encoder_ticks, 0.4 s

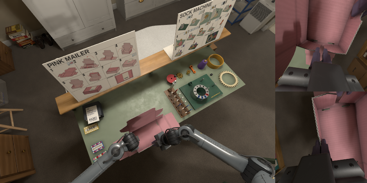R joints 10 40 -62 97 -51 -29 -7, 209 -114 39, -15 38 -91, 89 46 4, 7. L joints -12 15 -47 103 -8 -84 -6, 218 34 71, 0 0 -100, -89 -45 0, 12. Torso joints 715. Base. Head 0 68. Camera 217 0 943, 37 0 -93, 0 -100 0
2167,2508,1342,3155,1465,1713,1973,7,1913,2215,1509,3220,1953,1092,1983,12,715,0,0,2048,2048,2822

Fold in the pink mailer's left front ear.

2167,2505,1341,3148,1464,1719,1971,0,1917,2213,1494,3192,1958,1112,1991,12,715,0,0,2048,2049,2822
